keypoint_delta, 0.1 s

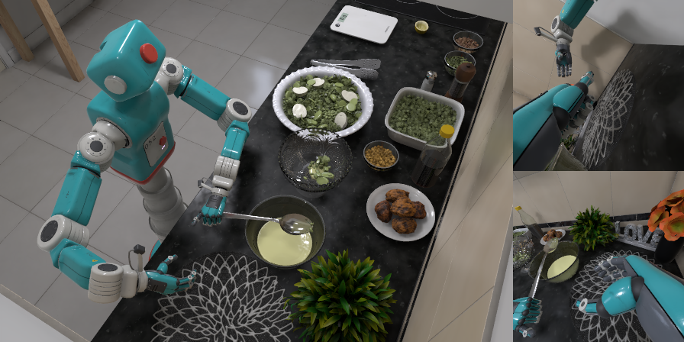R -190 836 350, 41 50 76, 79 23 -58, 41, tips 10 6 82, 14 56 82, 3 56 82, -8 56 81, -18 58 72. L -163 968 502, -8 84 -54, 33 53 78, 0, tips 36 -66 51, 15 -31 37, 3 -30 35, -8 -28 32, -20 -28 31. Camera 1936, -4 82 58, 100 4 0

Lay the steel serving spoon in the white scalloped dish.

R500500500497499503504501497t500500500i500499500r500500500 L500499499501500501501500501t500500500i500497499m500497499r500497499l500498499
